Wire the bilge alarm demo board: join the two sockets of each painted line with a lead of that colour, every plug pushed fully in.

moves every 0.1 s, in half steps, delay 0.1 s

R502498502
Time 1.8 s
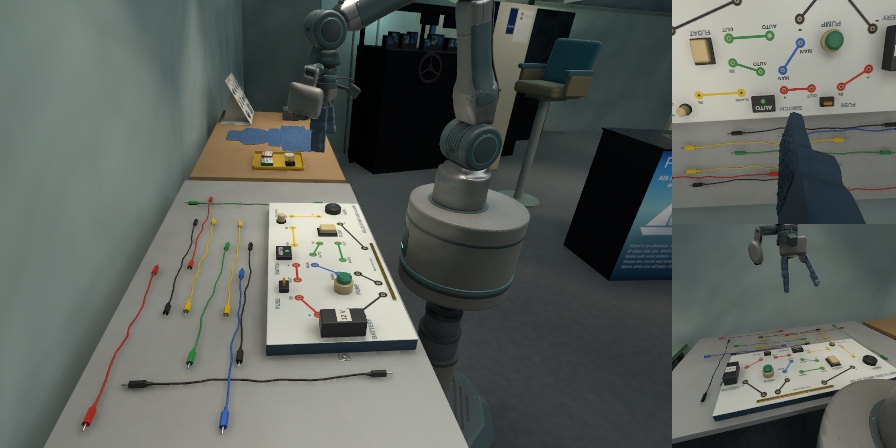C525 R494567492501600500479501402090e575467526

R504504502
R504516502e498518500
R502534502e498536500
R502544502e498546500
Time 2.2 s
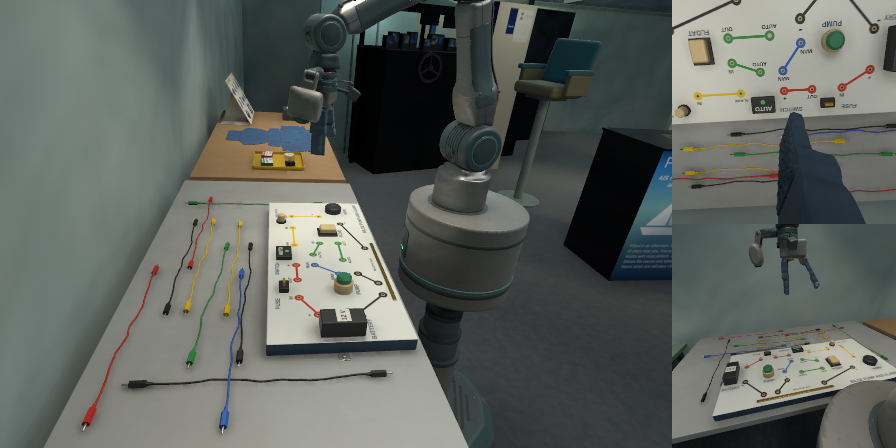C525 R494570492501600500479501402090e575468526

R502544502e498544500
R504536502e500542500
R504522500e502534500
hold
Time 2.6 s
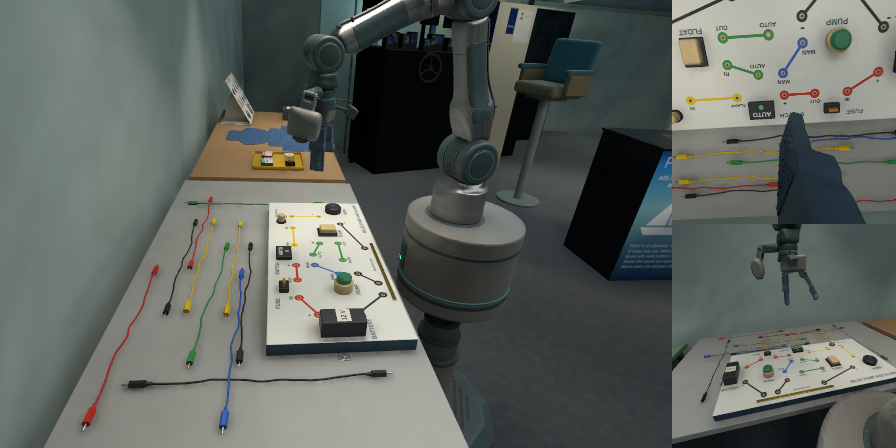C525 R494580492501600501479501402090e575478526

R502498502
hold
hold
hold
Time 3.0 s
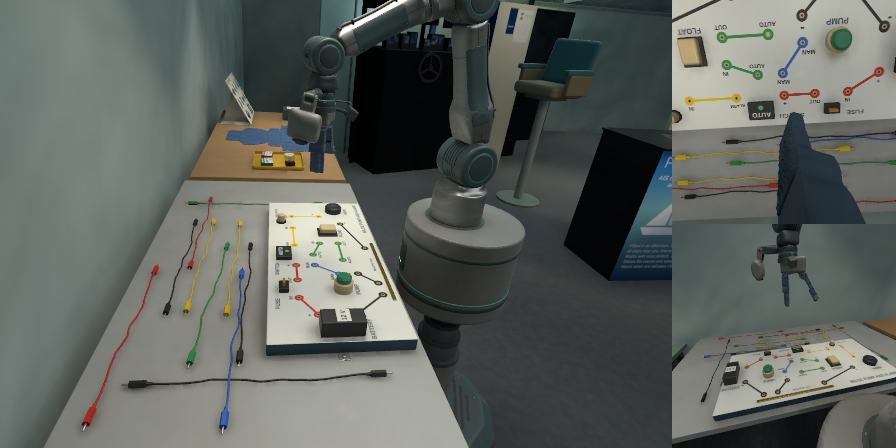C525 R494580492501600500479501402090e575480526

R490510480498502498500
R475524458494506496500
R457538433486512490500
R447544417480520484460
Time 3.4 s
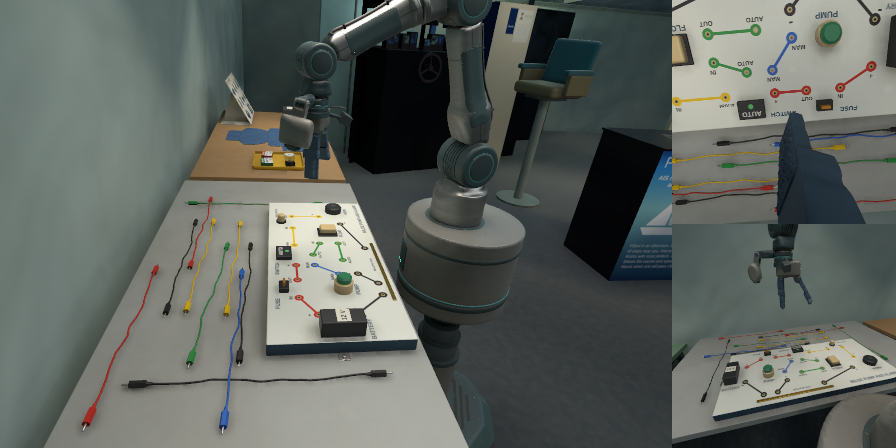C525 R490584486503600498476498403090e570481523

R445548409474526480460
R445550407470528480460
R445548409468528480464
R443546407468530478500
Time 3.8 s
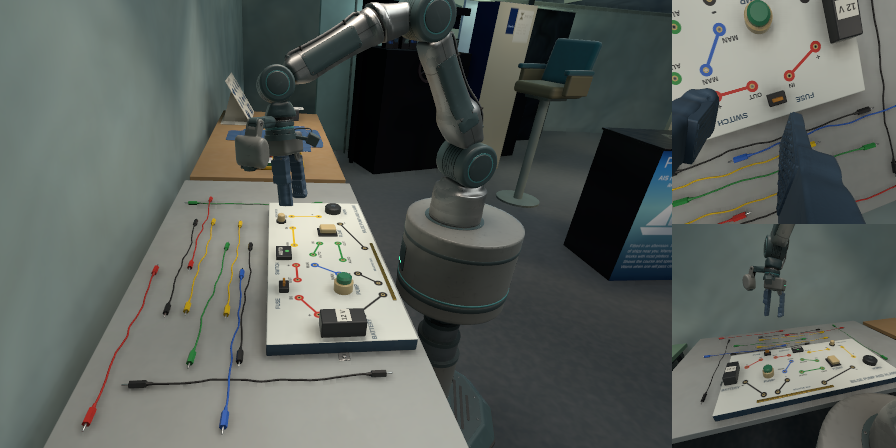C525 R478595466516596478457487411042e550491515

R441546407466532476500
R441546407464534476500
R441546407464534476500
R441544405464534474500
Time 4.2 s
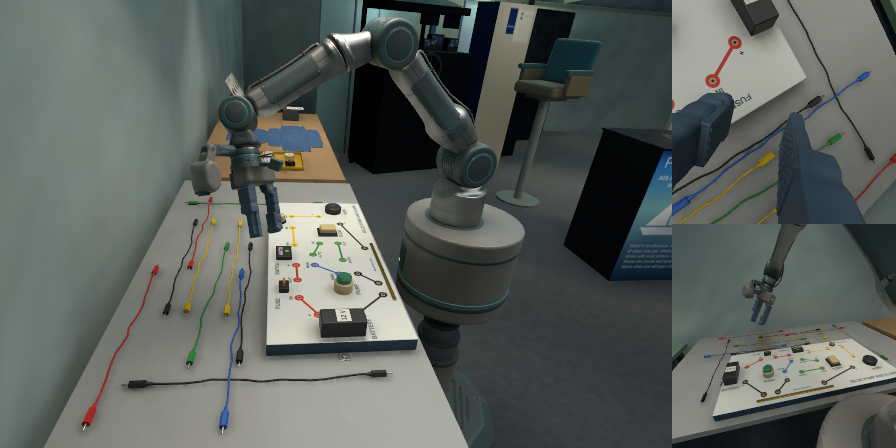C525 R465605446524584452434478428040e531506509

R439544407464534474500
R439544409464534476500
R441548411466534478500
R441552413468532478500
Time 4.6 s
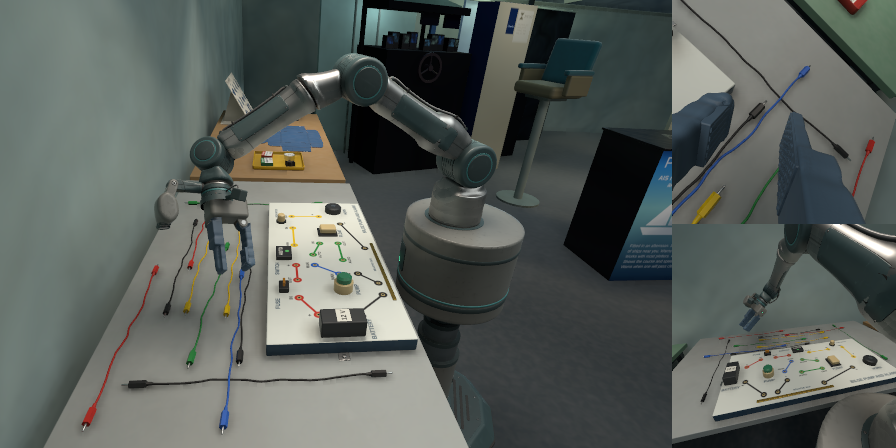C525 R452616426524565428415478452040e516526504

R443560417468530478500
R449568425470528480500
R459574442474526484500
R471574458478522486500
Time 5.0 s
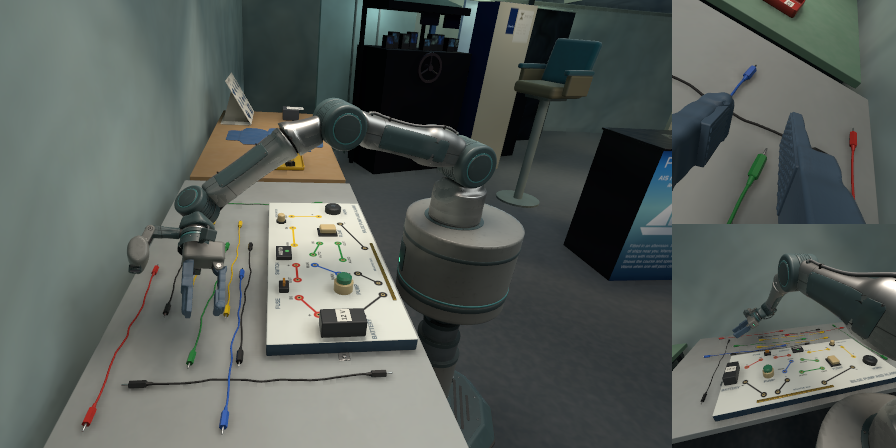C525 R440631409517545412405486474040e507551498

R484564478486514492500
R492548492
R498522498
hold
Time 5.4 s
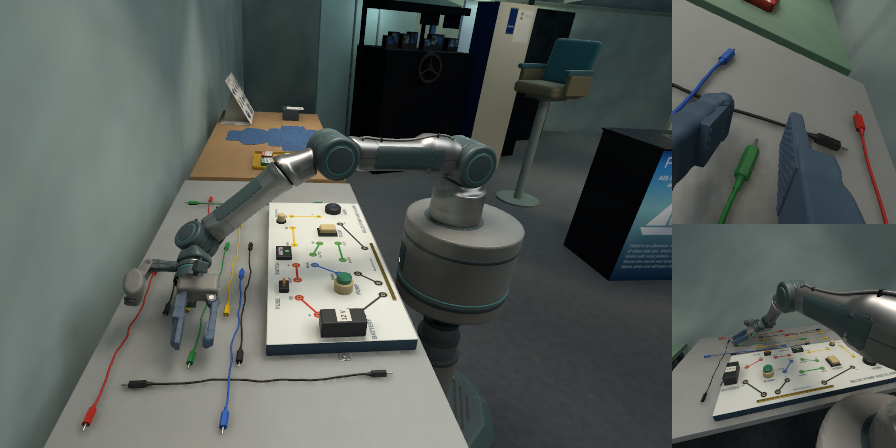C525 R436644405512537408402489483040e504568496

hold
hold
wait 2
R504494502
R504492504
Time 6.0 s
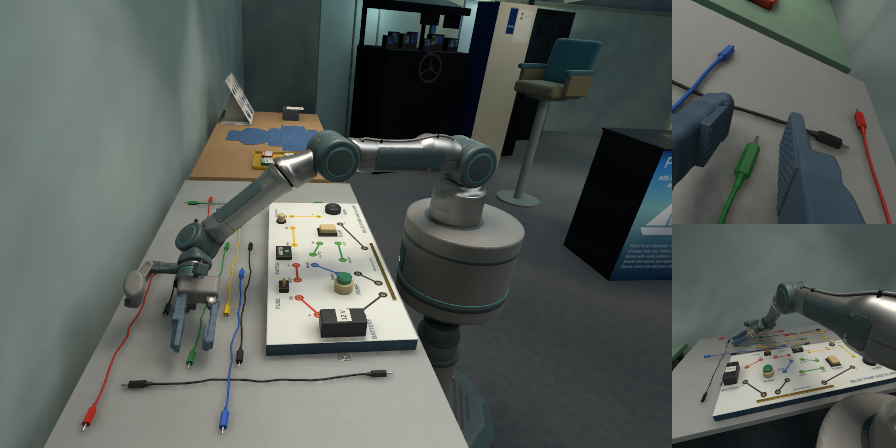C525 R436644405512537408402489483040e504569496

hold
hold
hold
R504498502500500500481
R506502502
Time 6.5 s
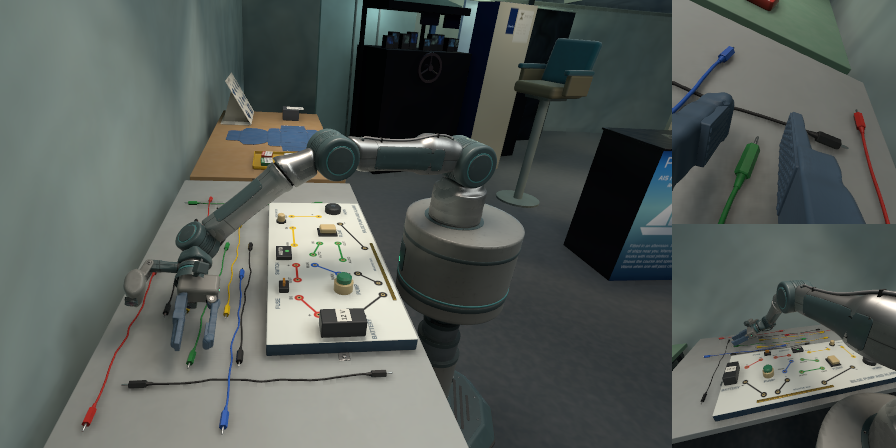C525 R436643405512537408402489483040e504569496

R508504502
R510506504
R510506504
R508506504500502500500
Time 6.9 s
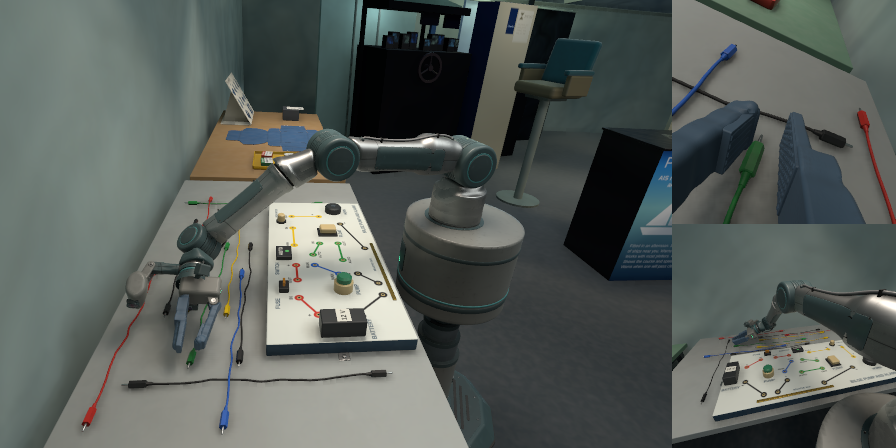C525 R437645405512537408402489483021e504569496

R508508502
R508506502
R506508504
R504508504
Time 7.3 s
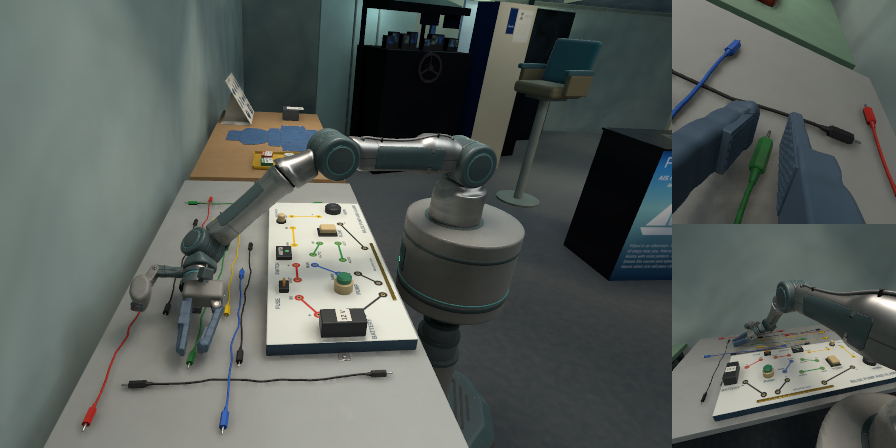C525 R438647405511537408402489484021e504568496

R504508502
R502504500
R502504500
R504504502
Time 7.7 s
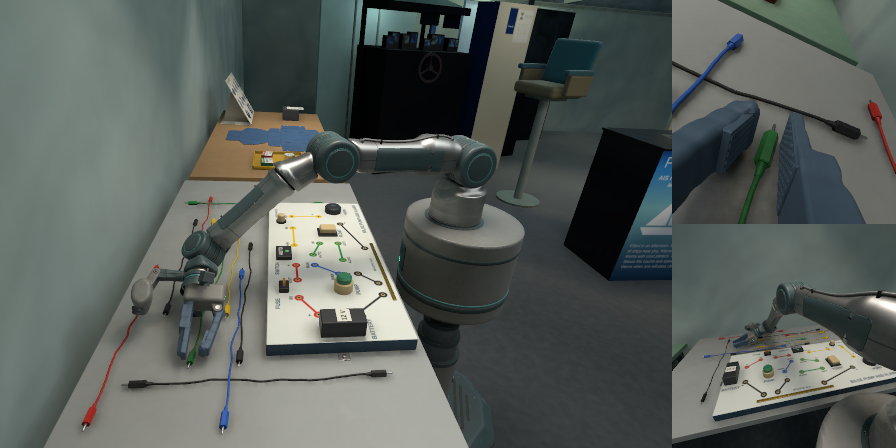C525 R438649405511537408402489484021e504570496

R504504502
R502504502
R502506502
R502496502
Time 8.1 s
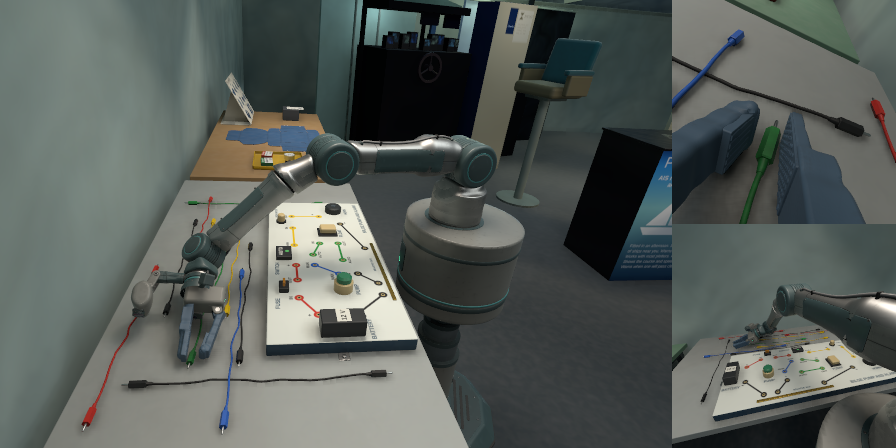C525 R438651406511537408402489484021e504572496

hold
hold
hold
hold
hold
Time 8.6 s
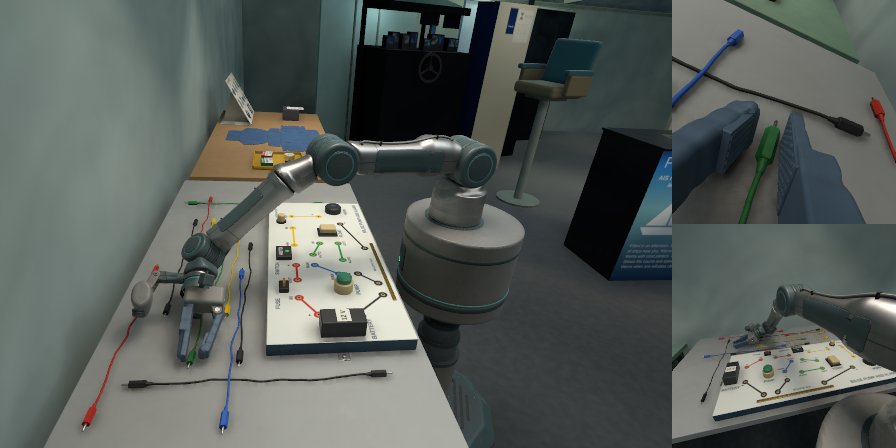C525 R438651405511537408402489484021e504571496

hold
R504498502
R504500502500500500492
R504504502
R504506502500500500488
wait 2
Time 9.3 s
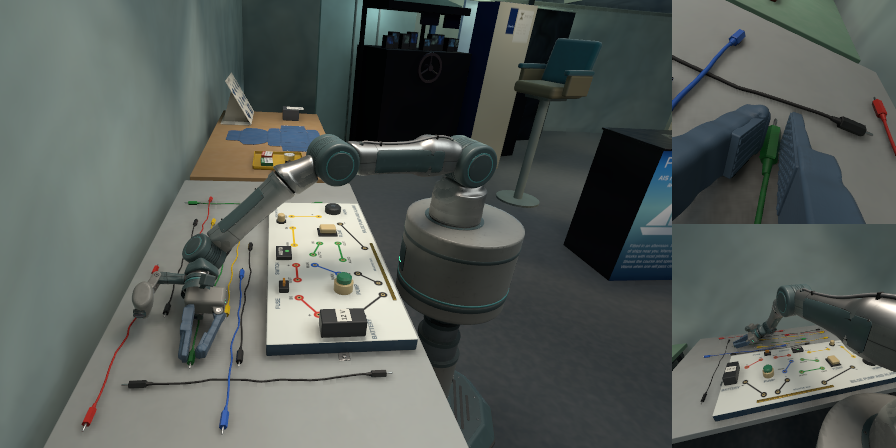C525 R439651406511537408402489484013e504572496

hold
R502502502500500502496
hold
hold
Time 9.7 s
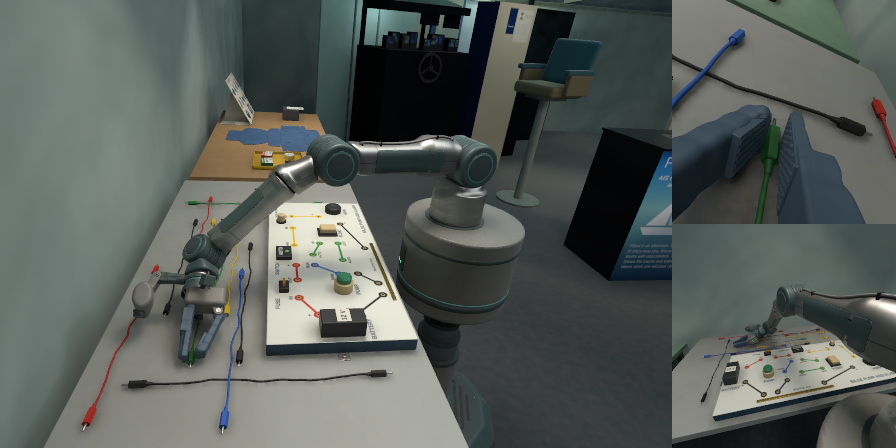C525 R439651406511537408402489484012e504572496

R504476506504500500500
R510446512508500502500
R522416526518500504500
R538408540530500506500
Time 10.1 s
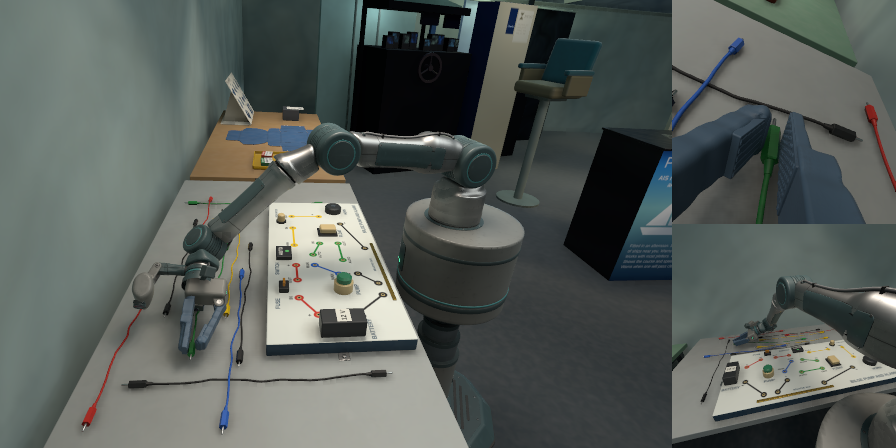C525 R440645407510541409402489484012e504565496

R551416559536498508500
R561434573540498508500
R569458585544498509500
R575474591546498511500
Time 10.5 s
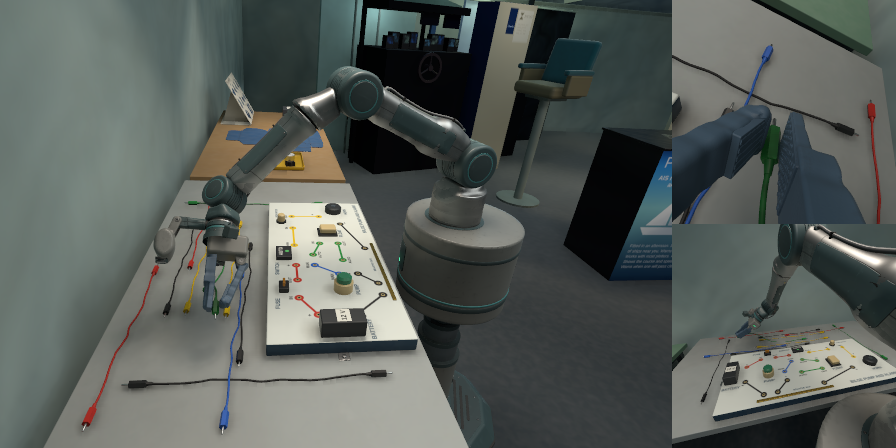C525 R450629420507563423403487481012e514533499

R577488593548498511500
R577498595550500509500
R577502597550500509500
R577502599550500511500
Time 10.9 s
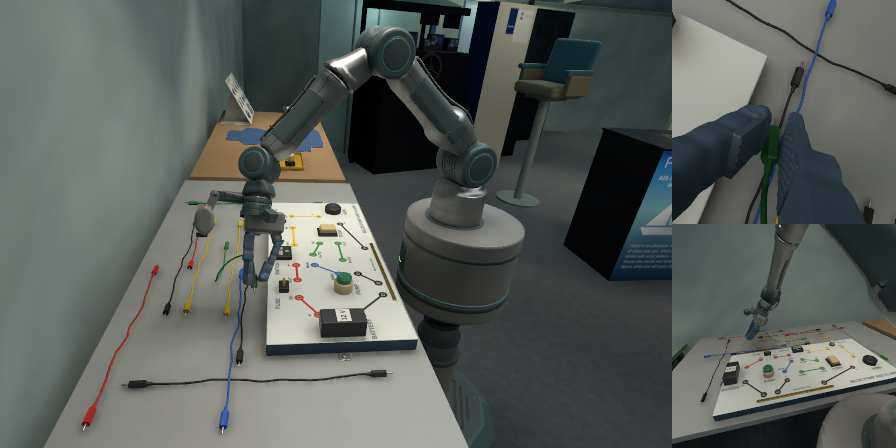C525 R466627440501585448404487477012e529510504

R577502599550498511500
R577502597550498511500
R575500597550500511500
R575500599550502511500
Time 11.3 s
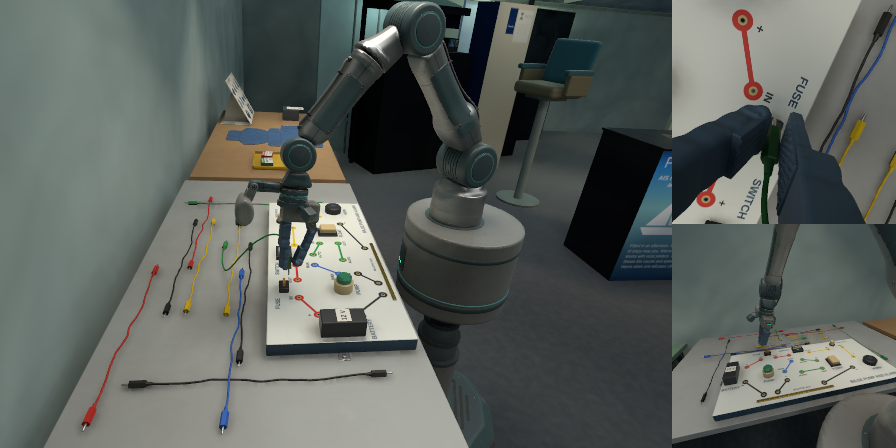C525 R483628460494598480405489472012e543497506

R575498599548500511500
R575500597546500509500
R575502597544500509500
R575506595540502508500
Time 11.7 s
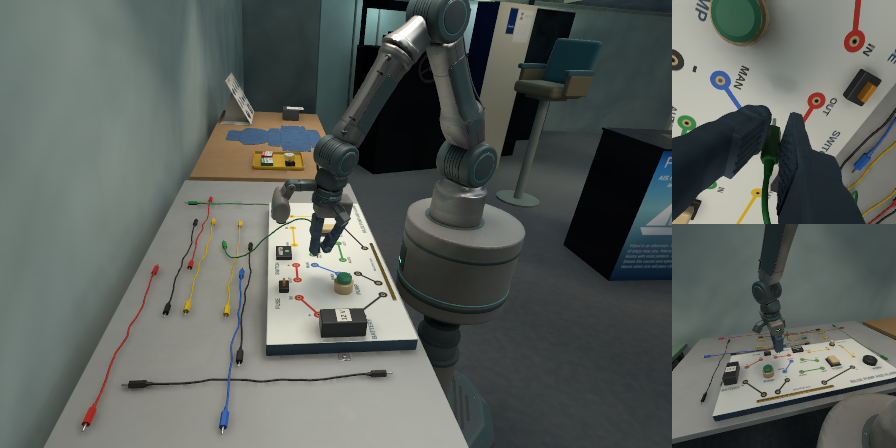C525 R499628481487598512405492469012e555490507

R569516587532502508500
R561528577526500506500
R541538552516500502500
R524540526
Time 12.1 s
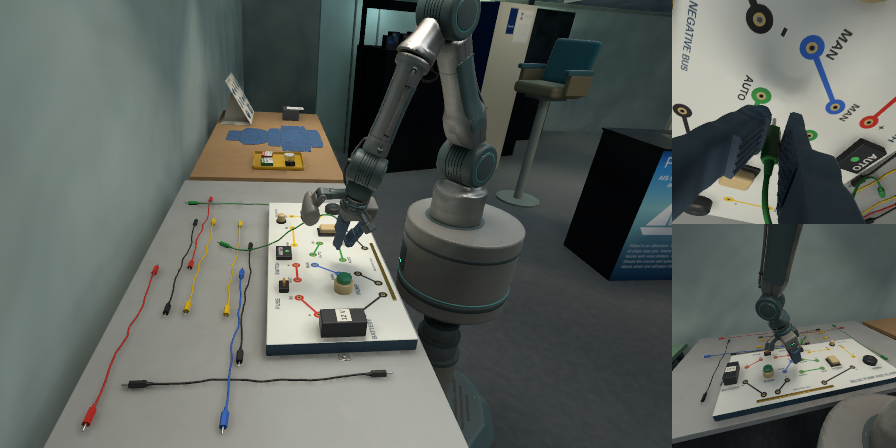C525 R512633498482593533406494467012e560489506

R510528510
R506512504
hold
R502498502
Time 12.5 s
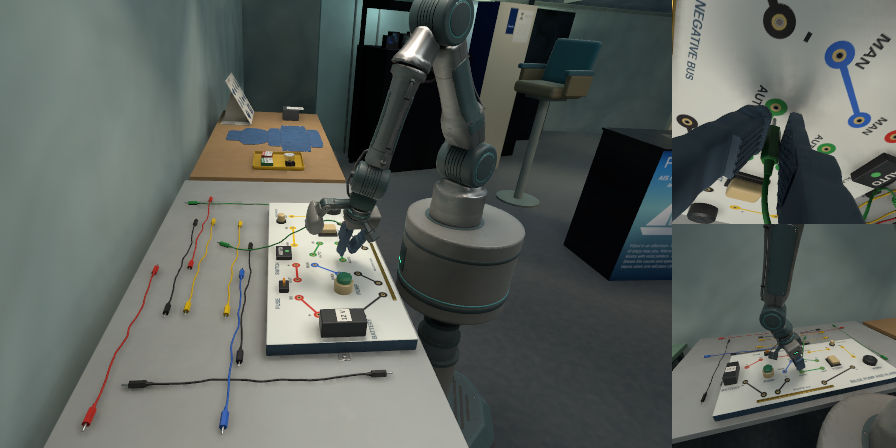C525 R514638500483592534406495467012e556491502

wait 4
R502498500
R500500500
hold
R502498502
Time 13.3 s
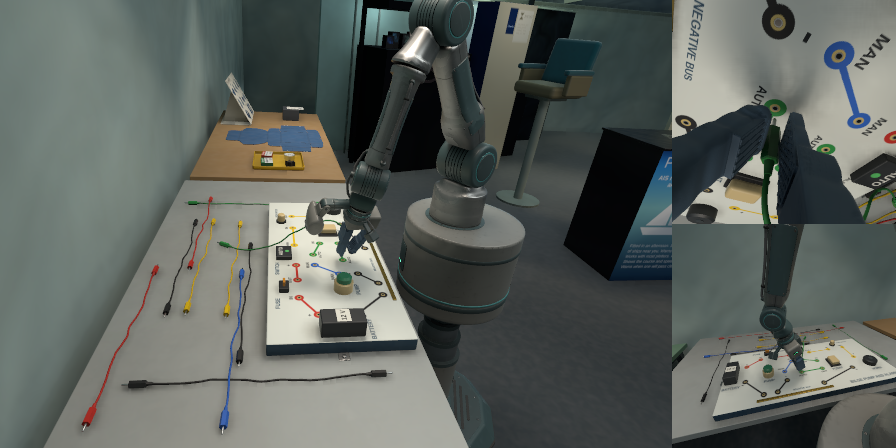C525 R514638500483592534406494467012e556492502

hold
hold
R502500502
R504502502
R504506502
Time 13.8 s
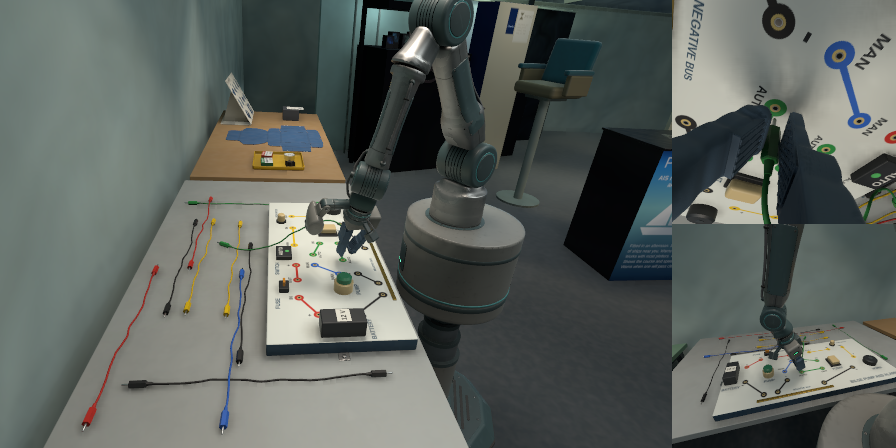C525 R514638500483593534406494467012e556492502

R504506502
R502506502
R502506502
R502506502
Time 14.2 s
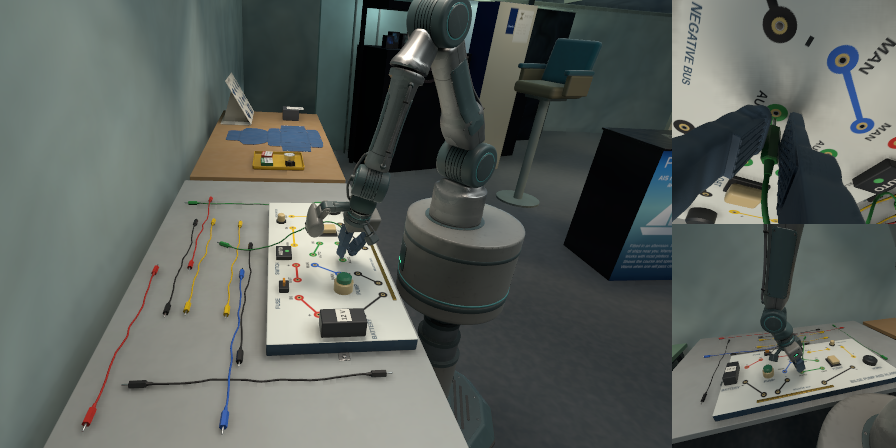C525 R514640500483593534406494467012e555493501

R502504500
R502504500
hold
R502502502
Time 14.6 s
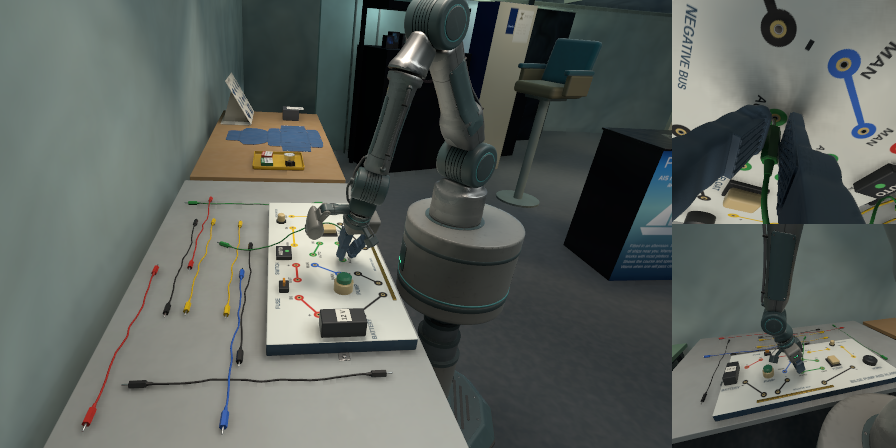C525 R514642500483592534406494467012e554494500

hold
hold
hold
R502504502
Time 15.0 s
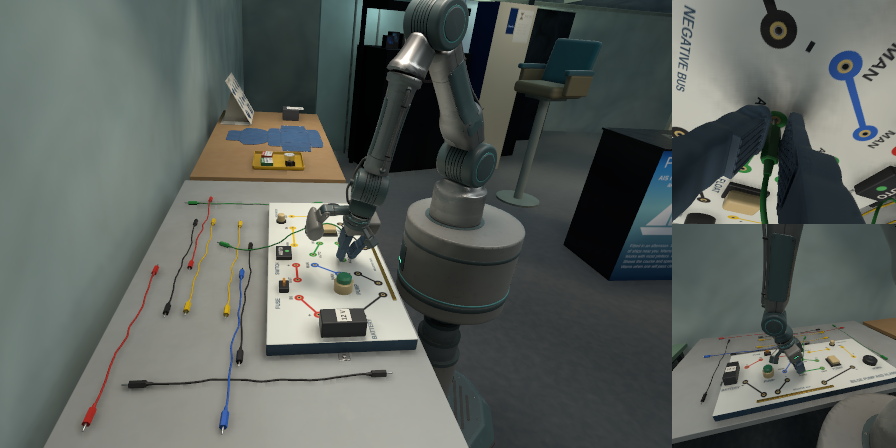C525 R514642500483593534406494467012e553494500

R502510502
hold
hold
hold
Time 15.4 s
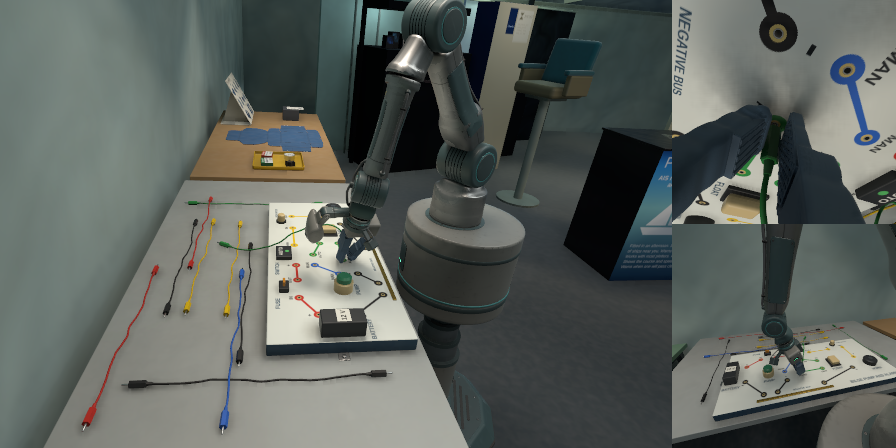C525 R514644500483592534406495467012e552495499

hold
R502498500500500500510
R502498500500500500506
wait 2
R502496504498500500500
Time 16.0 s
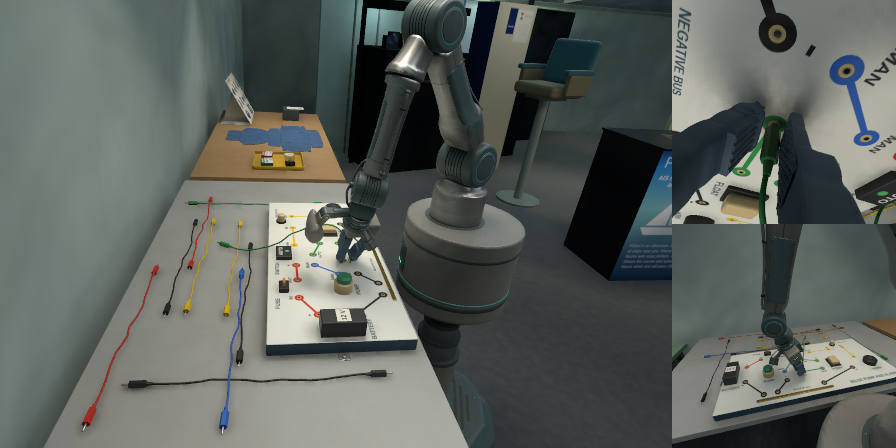C525 R514644500483592534406495467018e552495499

R500480508494500496500
R496462514490500492500
R496456516490500490500
R500462512490500490500
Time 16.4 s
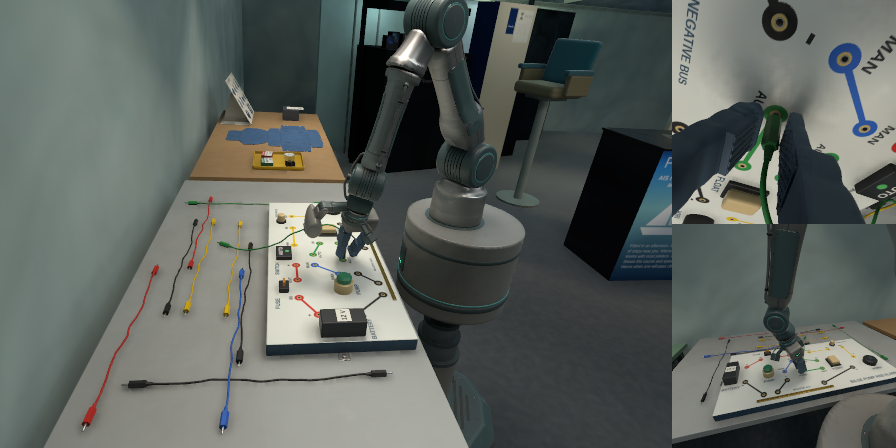C525 R514640501486594530406496467018e554492504

R506480506492500492500
R510496504494500494500
hold
hold
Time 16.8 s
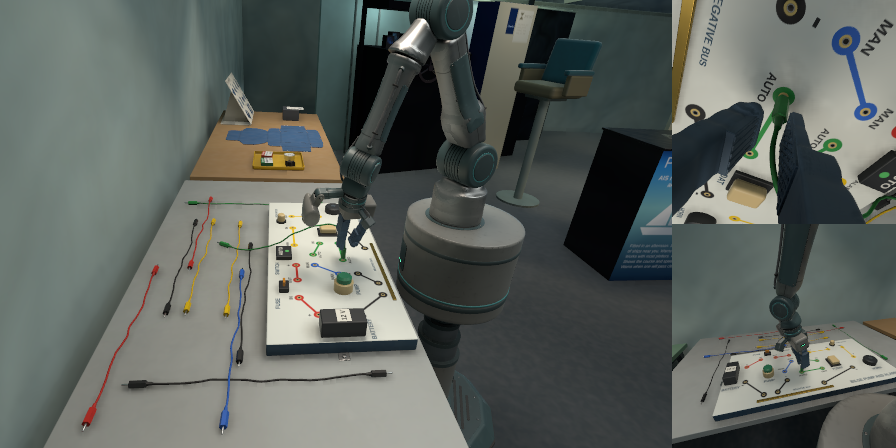C525 R514636503492597525406500467018e557489510

hold
R502498502500500500482
hold
hold
hold
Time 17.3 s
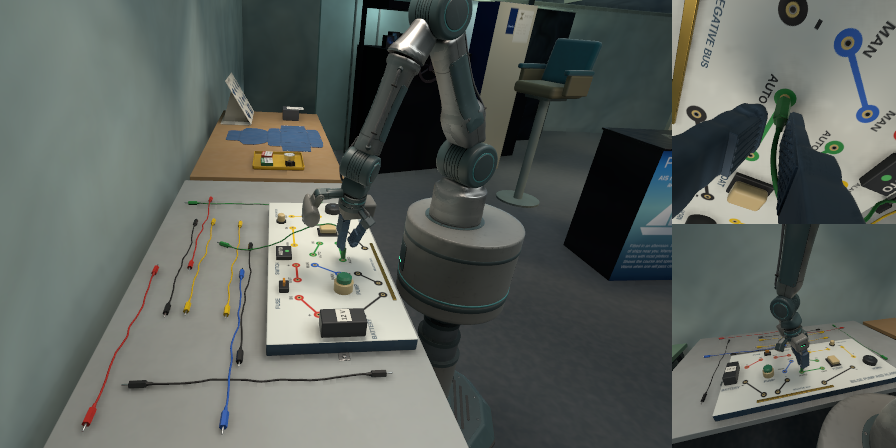C525 R514636503492597524405501467007e557489510

hold
hold
R504500502
R504508502
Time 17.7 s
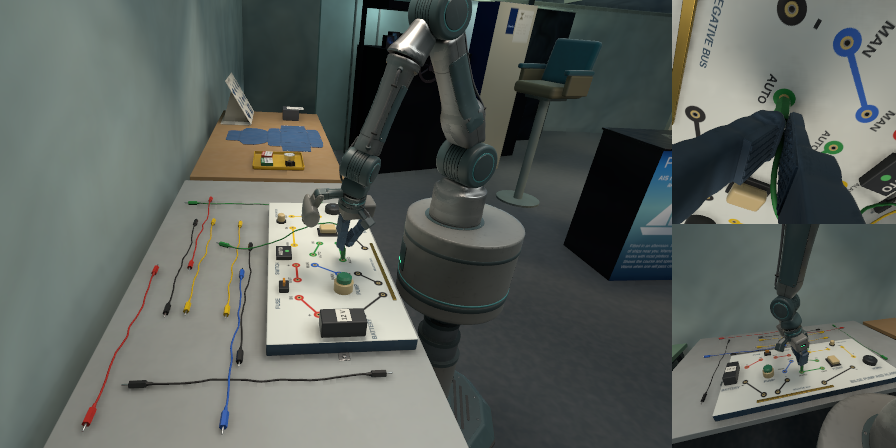C525 R514636503492597524405500467002e557489510

R504514502
R504516502
R504518504
R504518504
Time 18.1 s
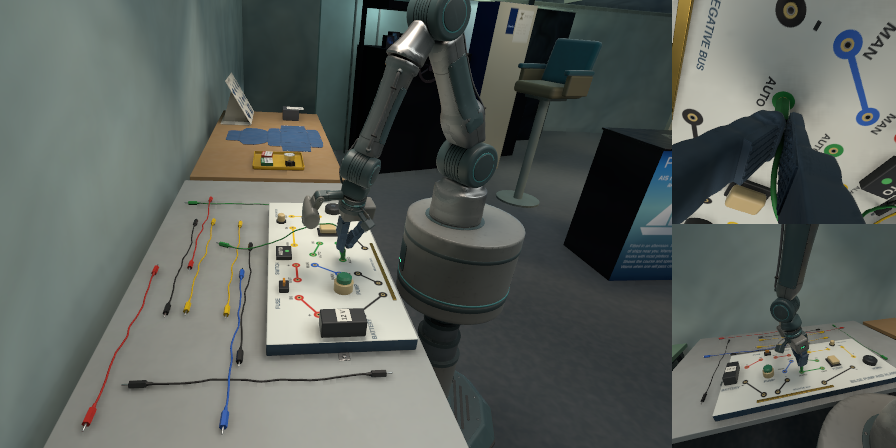C525 R514637502492597524405500467002e556489509

R504516504
R504518504
R504520504
hold
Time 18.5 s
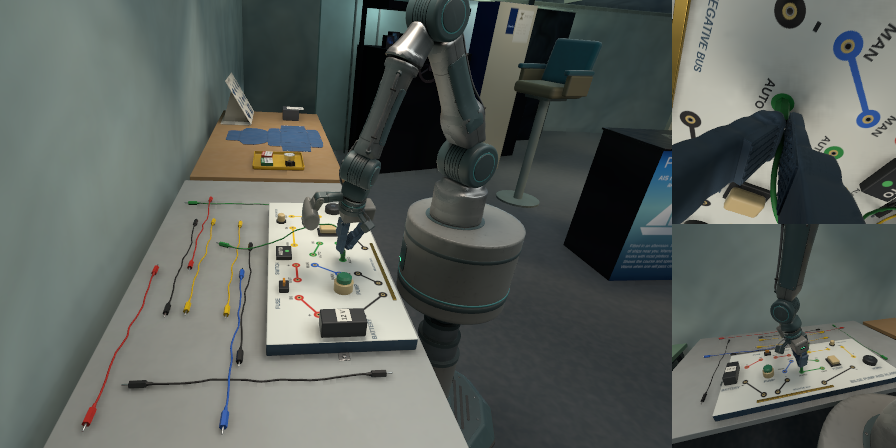C525 R514638502491597524405500467002e555490509

hold
R506510504
R506502504502500498518
R506500502
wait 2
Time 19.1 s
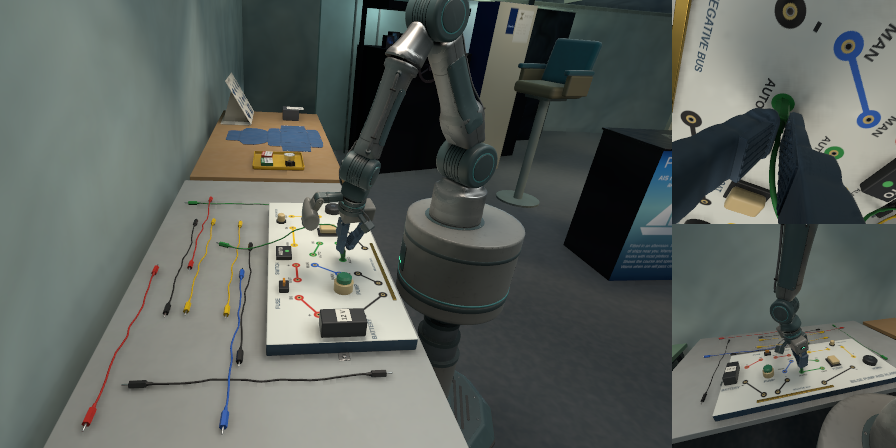C525 R514638502492597525405500467014e555490509

R504496500498498500500
R504478482496494506500
R502456466494488510500
R494434470496476514500
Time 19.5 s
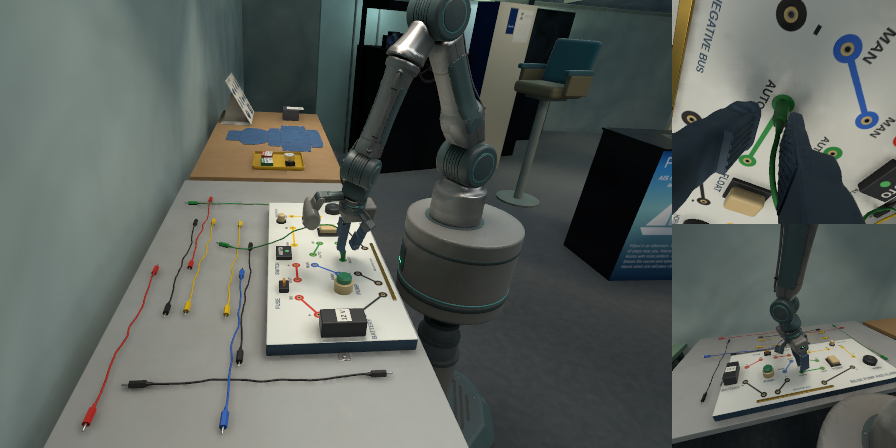C525 R514637501490597523406499466020e557489509

R480424486500466514535
R464434504508456512500
R452450515516448508500
R446466519522446504500
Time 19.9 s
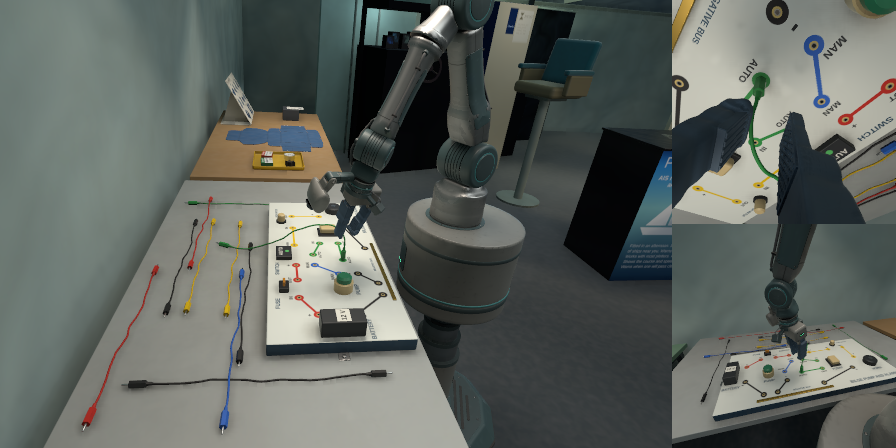C525 R510623497476595519418491444036e570483516

R446476521526448502500
R448482521530448502500
R450484523532450500500
R450488521532450498500
